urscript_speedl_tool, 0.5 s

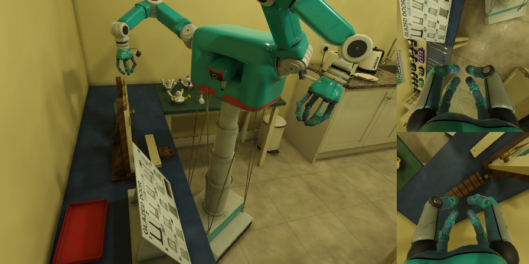R -350 446 1234, 7 100 6, -90 9 -43, 26, tips 0 -20 123, 20 0 123, 0 20 124, -20 0 124. L 341 324 595, -32 94 -11, 16 16 97, 19, tips 0 16 123, 17 0 123, 0 -16 123, -17 0 123. Base. Camera 1585, 4 55 84, 100 -7 0

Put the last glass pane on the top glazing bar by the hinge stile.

speedl(in_tool([-0.177, 0.034, 0.164, -0.03, 0.02, 0.57]), a=5) # right
rq_move(202) # right
set_thumb([0.000, 0.000, 0.000]) # right
set_index([0.000, 0.000, 0.000]) # right
set_middle([0.000, 0.000, 0.000]) # right
set_ring([0.000, 0.000, 0.000]) # right
speedl(in_tool([0.000, 0.000, 0.000, 0.00, 0.00, 0.00]), a=5) # left
rq_move(216) # left
set_thumb([0.000, 0.000, 0.000]) # left
set_index([0.000, 0.000, 0.000]) # left
set_middle([0.000, 0.000, 0.000]) # left
set_ring([0.000, 0.000, 0.000]) # left
set_base([0.000, 0.000, 0.000])
